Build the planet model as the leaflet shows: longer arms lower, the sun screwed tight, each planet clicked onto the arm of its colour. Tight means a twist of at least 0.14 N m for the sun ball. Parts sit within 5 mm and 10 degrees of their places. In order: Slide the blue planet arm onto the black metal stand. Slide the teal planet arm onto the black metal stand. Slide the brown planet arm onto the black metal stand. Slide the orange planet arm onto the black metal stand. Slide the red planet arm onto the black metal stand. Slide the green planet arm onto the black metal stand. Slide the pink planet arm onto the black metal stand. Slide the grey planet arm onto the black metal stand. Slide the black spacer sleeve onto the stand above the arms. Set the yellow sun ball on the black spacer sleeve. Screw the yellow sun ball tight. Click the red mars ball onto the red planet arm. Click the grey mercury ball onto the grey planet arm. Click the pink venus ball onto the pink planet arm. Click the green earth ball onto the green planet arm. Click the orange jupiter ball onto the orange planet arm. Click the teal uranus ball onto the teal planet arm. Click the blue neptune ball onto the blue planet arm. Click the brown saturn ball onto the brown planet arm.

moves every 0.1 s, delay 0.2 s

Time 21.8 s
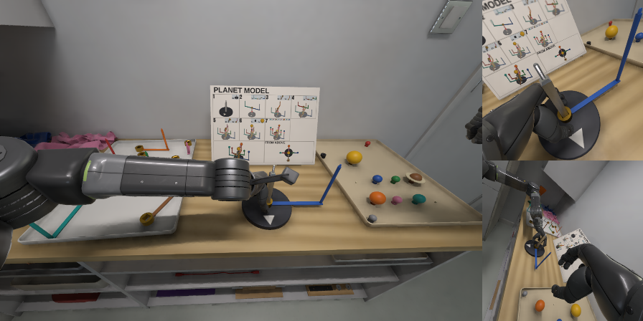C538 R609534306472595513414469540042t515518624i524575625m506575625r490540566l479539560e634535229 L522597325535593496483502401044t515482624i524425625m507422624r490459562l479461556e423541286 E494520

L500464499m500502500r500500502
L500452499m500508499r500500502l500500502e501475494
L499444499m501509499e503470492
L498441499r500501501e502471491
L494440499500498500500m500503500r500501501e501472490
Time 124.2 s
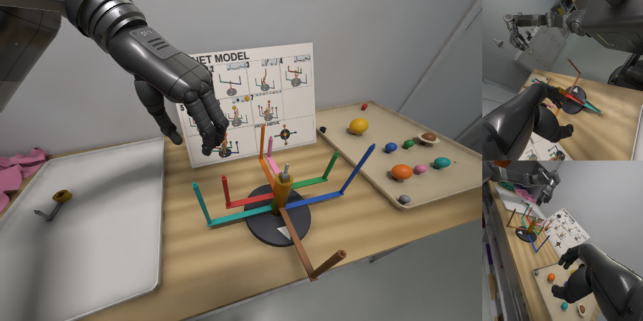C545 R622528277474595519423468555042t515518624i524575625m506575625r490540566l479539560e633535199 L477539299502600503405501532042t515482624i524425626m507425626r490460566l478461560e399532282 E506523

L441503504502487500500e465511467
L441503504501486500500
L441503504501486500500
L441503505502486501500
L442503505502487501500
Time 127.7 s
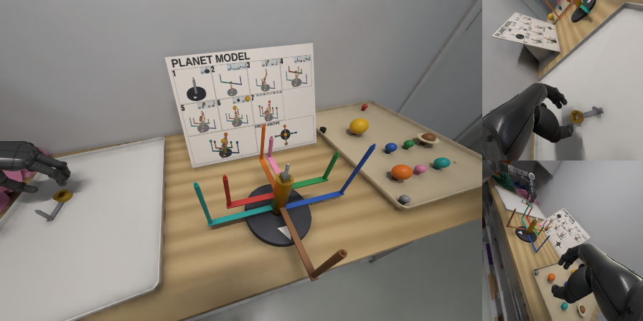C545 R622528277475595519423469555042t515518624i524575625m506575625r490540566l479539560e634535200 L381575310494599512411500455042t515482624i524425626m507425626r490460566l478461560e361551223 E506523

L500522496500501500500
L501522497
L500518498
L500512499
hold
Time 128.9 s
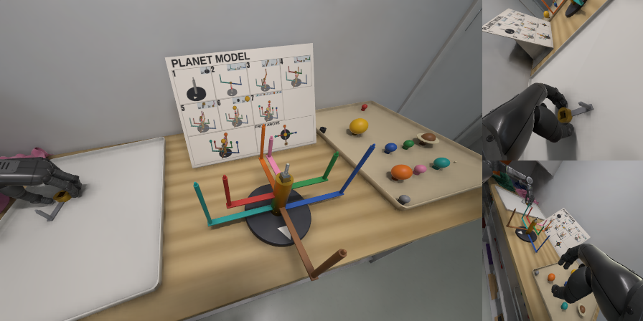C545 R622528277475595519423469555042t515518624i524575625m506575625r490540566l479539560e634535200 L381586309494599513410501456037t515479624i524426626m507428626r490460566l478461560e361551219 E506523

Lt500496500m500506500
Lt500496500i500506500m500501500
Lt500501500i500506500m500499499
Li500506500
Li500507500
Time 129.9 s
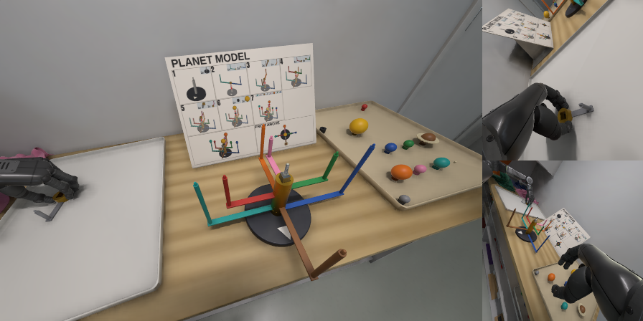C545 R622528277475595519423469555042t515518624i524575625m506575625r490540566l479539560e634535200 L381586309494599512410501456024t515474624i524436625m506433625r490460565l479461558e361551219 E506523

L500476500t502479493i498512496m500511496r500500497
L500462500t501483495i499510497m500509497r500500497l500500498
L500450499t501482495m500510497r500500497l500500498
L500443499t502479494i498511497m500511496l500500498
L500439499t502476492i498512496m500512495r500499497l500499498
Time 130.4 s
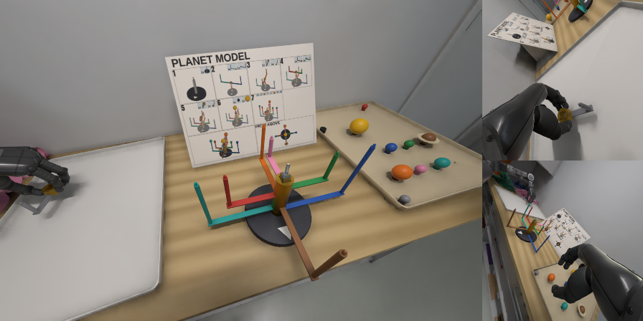C545 R622528277475595519423469555042t515518624i524575625m506575625r490540566l479539560e634535200 L381576308494599512410500456024t515473624i524436625m506433625r490460560l479461555e361551221 E506523

L501439500t502475492i498513496m499513495l500499498
L507441499e507488534
Re499498499 L518445498r499499499l500499499e509483530
L533457496
L547474494
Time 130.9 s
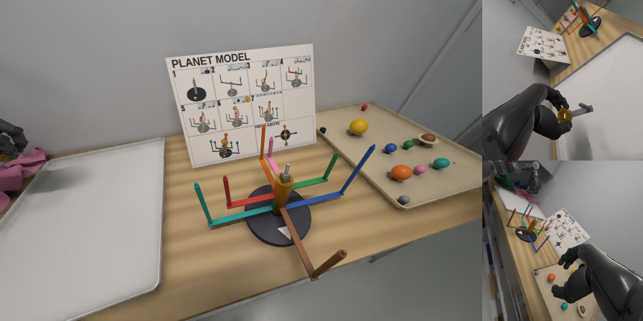C545 R622529277475595518423469555042t515518624i524575625m506575625r490540566l479539560e634536200 L382547309495599513410501456023t515473624i525438625m505434625r490459557l479459552e363549235 E506523

L556488494i497511496r500498499
L559496493
L560498493
L561499493
L560499494500499500500
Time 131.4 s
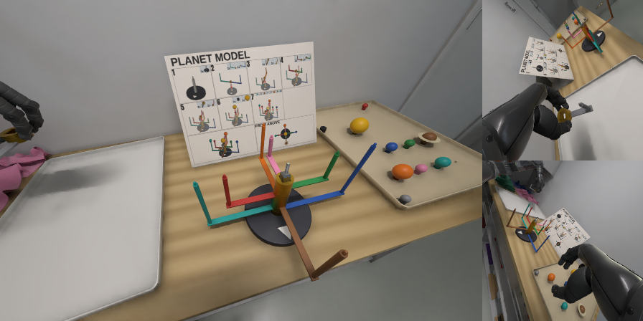C545 R622528277475595519423469555042t515518624i524575625m506575625r490540566l479539560e633534199 L407537305493599512410500456023t514473624i524438625m505434625r490457556l478459551e366543242 E506523

L560499494e510490521
L559498494e512487523
L559498493500500499500e516487526
L559499493e519487530
L560499493e524485530
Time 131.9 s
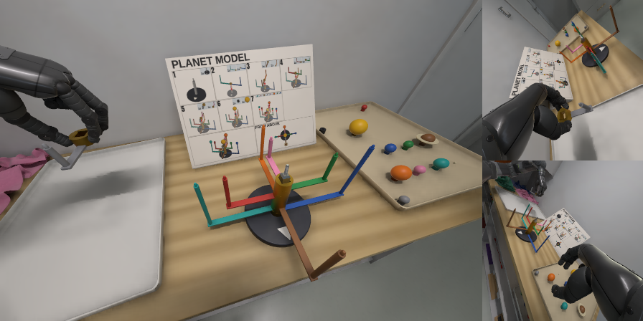C545 R622529277475595519423469555042t515518624i524575625m506575625r490540566l479539560e633535199 L437537303493599512411499455023t514473624i524438625m505434625r490457556l478459551e371540252 E506523

L559498494e527481530
L559498493e530482531
L558498493500499499500e534481530
L558499493e537480528
L558499493e541479526
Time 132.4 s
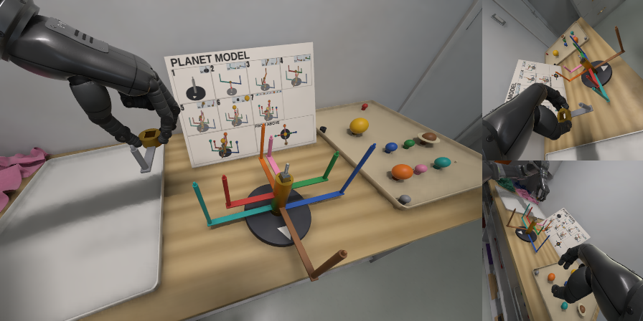C545 R622528277475595519423469555042t515518624i524575625m506575625r490540566l479539560e633535199 L468536299493599512411499455023t514473624i524438625m505434625r490457556l478459551e383530267 E506523

L558499494e543480524
L559498494
L558498493
L556501493
L552504494
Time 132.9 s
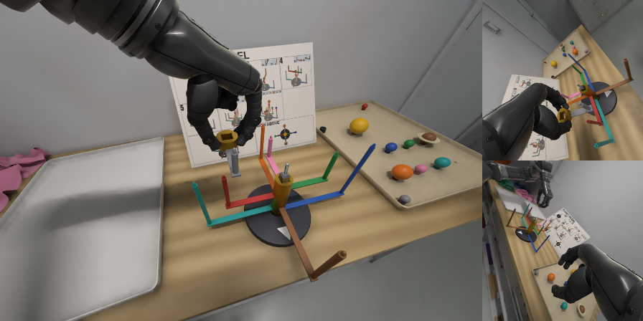C545 R622528277475595519423469555042t515518624i524575625m506575625r490540566l479539560e633535199 L497536296493599511411499454023t514473624i524438625m505434625r490457556l478459551e404520280 E506523

L539509496
L522513497e518499505
L507512498
L500506498
hold
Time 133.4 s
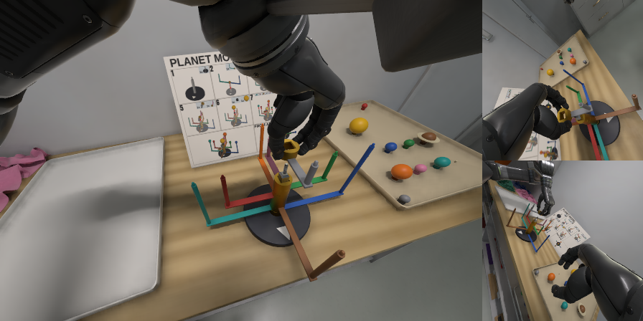C545 R621528277475595518423469555042t515518624i524575625m506575625r490540566l479539560e633534199 L517541294493599511411499454023t514473624i524438625m505434625r490457556l478459551e423515285 E506523

hold
hold
hold
hold
hold
L499499499500499500500
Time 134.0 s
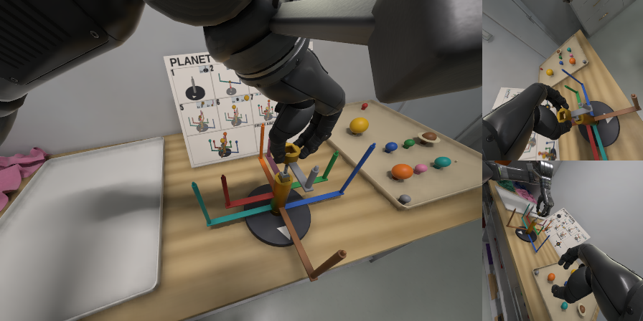C545 R621528277475595519423469555042t515518624i524575625m506575625r490540566l479539560e633534199 L517542294494599512411500454023t514473624i524438625m505434625r490457556l478459551e423516286 E506523

L498499499
hold
hold
hold
L499505499500500499500
L500512499499500498500
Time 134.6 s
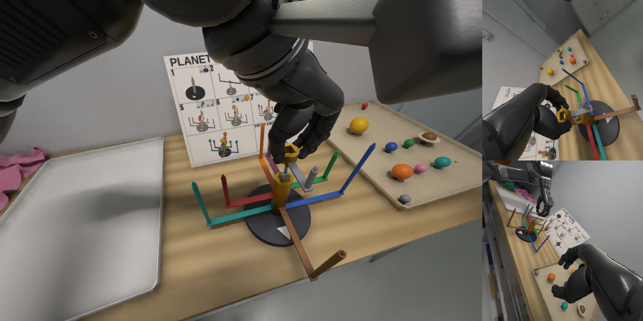C545 R621528277475595519423469555042t515518624i524575625m506575625r490540566l479539560e633534199 L517542294494599512412500453023t514473624i524438625m505434625r490457556l478459551e423516285 E506523

L500517499499500498500m501513494
L499517500499500498500
L499515499
L499511499
L499509499
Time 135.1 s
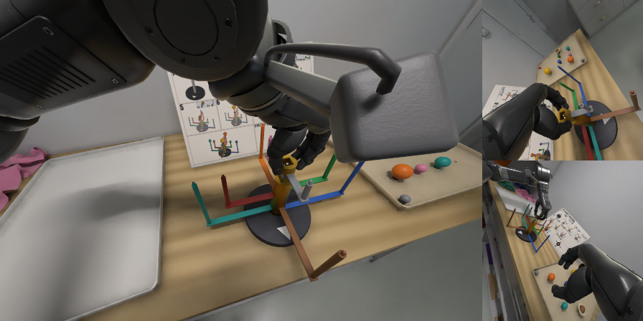C545 R621528277475595519423469555042t515518624i524575625m506575625r490540566l479539560e633534199 L517549294496599510412501453023t514474624i524438625m506434625r490457556l478459551e422519287 E506523

L499509499
L499509499
L499508499
hold
L498500499
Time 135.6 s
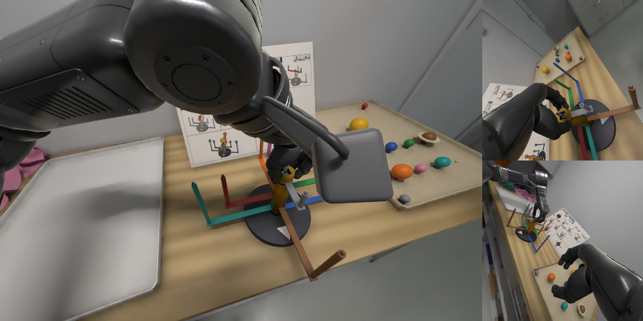C545 R621528277475595519423468555042t515518624i524575625m506575625r490540566l479539560e633534199 L518554294496599510412501453023t514474624i524437625m506433625r490457556l478459551e421522288 E506523

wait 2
Lt502487497i499506499m500507498
Lt500501500i500501500m500501500
Li500499500m500499500
L499500499t500502500i500499500m500499500
Lt500502500i499498500m500499500
Lt500503500i499498500m500498500
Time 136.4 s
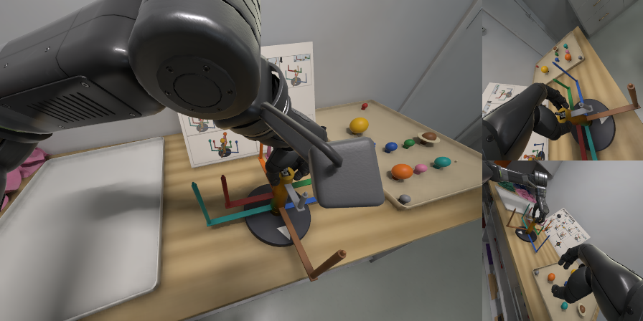C545 R621528277475595519423469555042t515518624i524575625m506575625r490540566l479539560e633534199 L518555294496599510412501453027t514475624i524435626m506431625r490457556l478459551e421523288 E506523

Lt500507500i499489500m500491500r500502504l500500502
Lt500506500i500489499r500501503l500501503
Lt501503500i500493500m500496500r500502507l501502506
Lm500501500r500500504
L499494499i500501500r500500504l500500503
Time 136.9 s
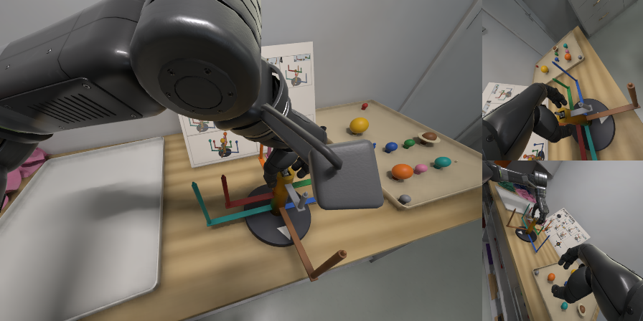C545 R621528277475595519423469555042t515518624i524575625m506575625r490540566l479539560e633534199 L518555294496599510412501453043t514482624i524425625m506423625r490458559l478459554e421523288 E506523

L499487499r500500502l500500502
L498475499r500500502l500500502e501488495
L497464499e501483493
L488459496501502497500r500501501e492486491
L472464491502503494500r500501501
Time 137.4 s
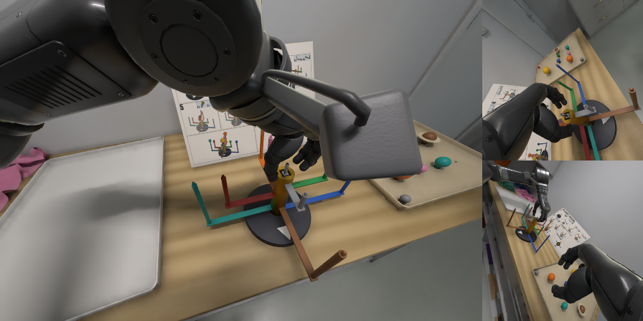C545 R621528276475595518423469555042t515518624i524575625m506575625r490540566l479539560e633534199 L517548293496599510412501453042t515482624i524425625m506425625r490459565l478461559e421521287 E506523

L456475487502505491500
L446491484502506489500
L442498484502506488500
L441501483502506488500e435536466
L442501482501507488500e436537456
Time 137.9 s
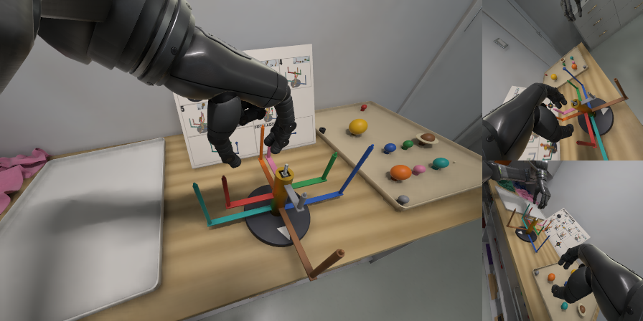C545 R621529277475595519423468555042t515518624i524575625m506575625r490540566l479539560e633535199 L500537289510599513410515460042t515482624i524425625m506425625r490460566l478461559e405523282 E506523

L443502482501507488500
L444501484501507488500
L448501486500507489500
L458501488500506491500
L470501491500504493500
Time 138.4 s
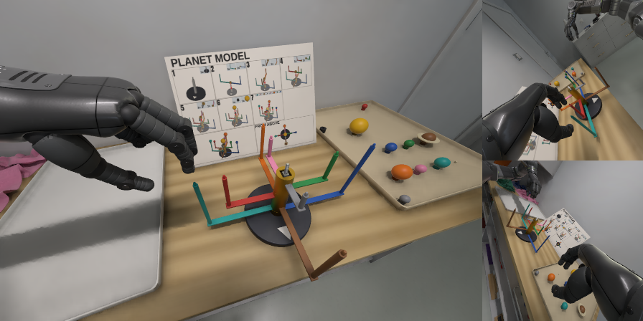C545 R622528277475595519423468555042t515518624i524575625m506575625r490540566l479539560e633535199 L473537281532594514411535471042t515482624i524425625m506425625r490460566l478461559e374542259 E506523

L483500495
L492500498
hold
L499499499
hold
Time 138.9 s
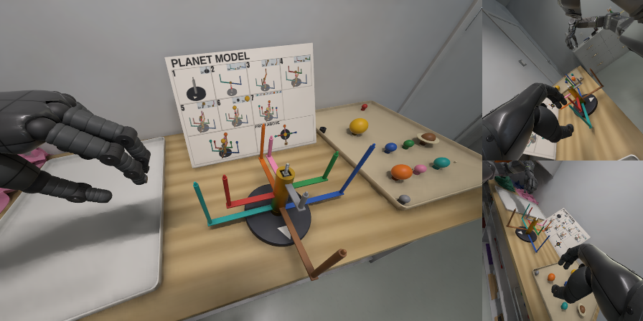C545 R622528277475595519423469555042t515518624i524575625m506575625r490540566l479539560e633535199 L463538279540591512413542475042t515482624i524425625m506425625r490460566l478461559e365548240 E506523

R499498498
R499492497e500495499 L499493498e501497501
R499484496501500500500e499484496 L499485496501501500500e502492501
R499475495e498471492 L499476496e503486502
R498471496e497462491 L499472496501500500500e505483504
R498468498e496457491 L499469498e506481505
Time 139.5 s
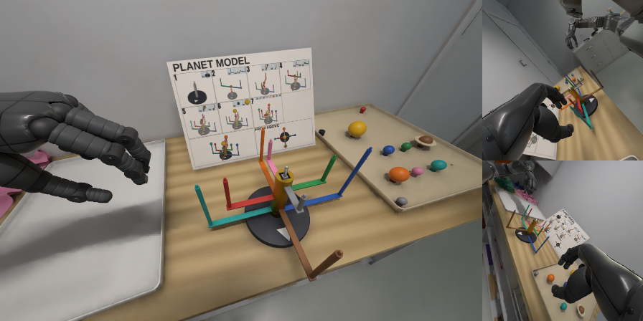C544 R622528278474595519423468555042t515518624i524575625m506575625r490540566l479539560e633535200 L463538280540591512413542475042t515482624i524425625m506425625r490460566l478461559e365550243 E506523

R499471500e496458493 L499471500e506481505
R500475500e497463493 L499475501500500500500e505482502
R500477501e497465494 L500477501e505482501
R500478500e497467495 L500479500e505484500
R499480501e498470496 L499480500e506486501
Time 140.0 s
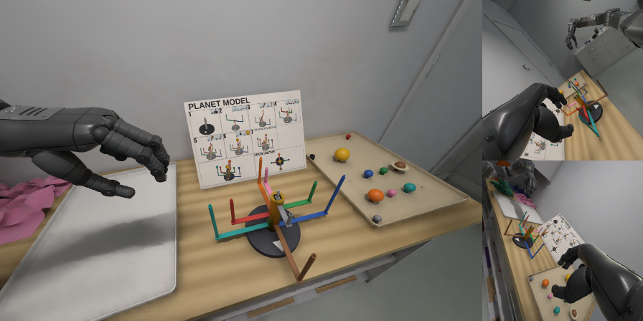C539 R623533289475595519423468555042t515518624i524575625m506575625r490540566l479539560e633534208 L464542291541590513413543476042t515482624i524425625m506425625r490460566l478461559e369559257 E506523

R499482501e498471496 L499481501499500500500e506487501
R499486502500500500500e499475497 L499486502e506490499
R500494502e500486500 L500494502e506499502
Re500496501 L500499501e504505502
hold
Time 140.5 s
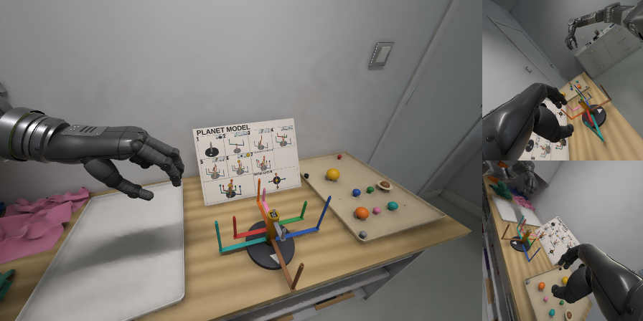C534 R624540300475595519423468555042t515518624i524575625m506575625r490540566l479539560e633535216 L465549302541591512413542476042t515482624i524425625m506425625r490460566l478461559e373568267 E506523

R499497500500500500500 L499498500500500500500
hold
hold
B500498501
B500491507
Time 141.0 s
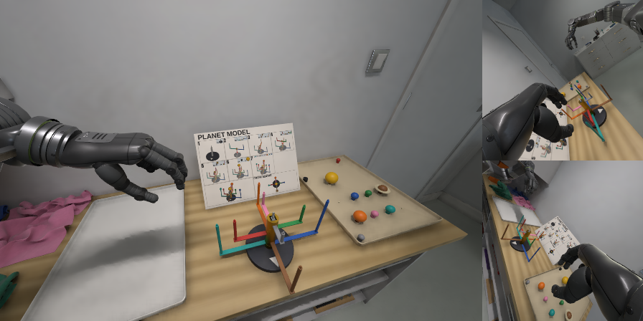C534 R625541301474595519423468556042t515518624i524575625m506575625r490540566l479539560e633535217 L465551303541591511413542476042t515482624i524425625m506425625r490460566l478461559e374571269 E506523

B501480515
B501468525
R505501499500500500500 B502457532
B503449538
B504443543
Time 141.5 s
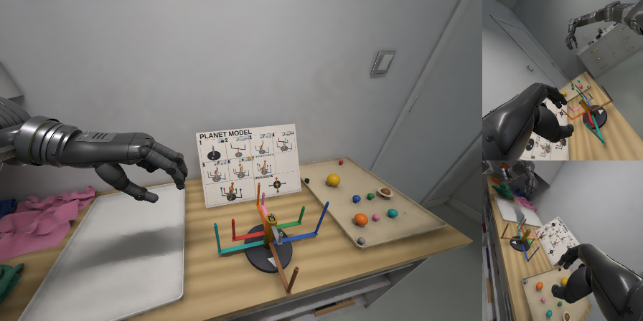C534 R625541301475595519423469555042t515518624i524575625m506575625r490540566l479539560e634535217 L466551303541590511413543476042t515482624i524425625m506425625r490460566l478461559e376571269 E506523

B504440546
B504437548
B504440546
B504444543
B503451538
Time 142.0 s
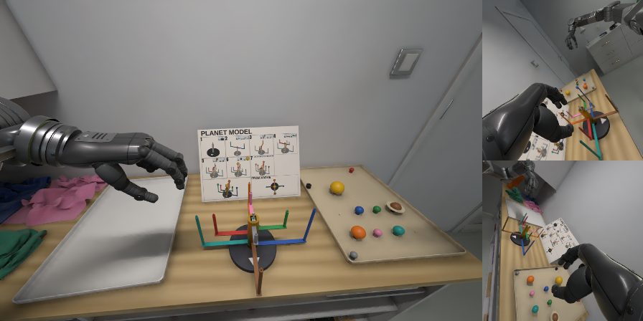C534 R625541301475595519423469555042t515518624i524575625m506575625r490540566l479539560e633535217 L465551303541591511413542476042t515482624i524425625m506425625r490460566l478461559e374571269 E506523

B502458532
B501469524
B501481514
B501492507
B500498509
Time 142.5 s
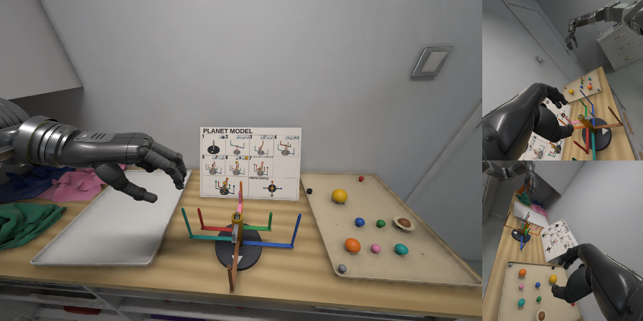C534 R624542301475595518423469555042t515518624i524575625m506575625r490540566l479539560e631535217 L465551303540591511413542476042t515482624i524425625m506425625r490460566l478461559e373571269 E506523

B499499520
B498497533
B498494546
B498492558
B498492566
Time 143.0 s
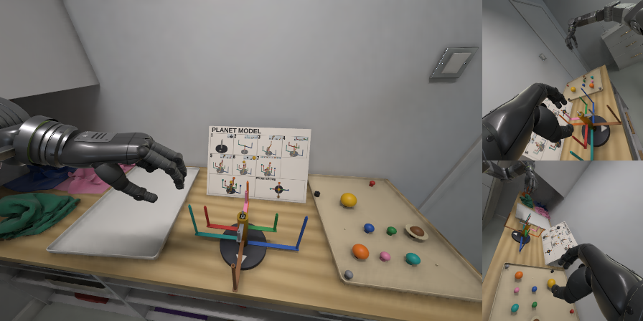C534 R625541301475595519423469555042t515518624i524575625m506575625r490540566l479539560e633535217 L465551304541591511413542476042t515482624i524425625m506425625r490460566l478461559e375571269 E506523

B497492573
B497491577
B497491579
B497491578
B497491572
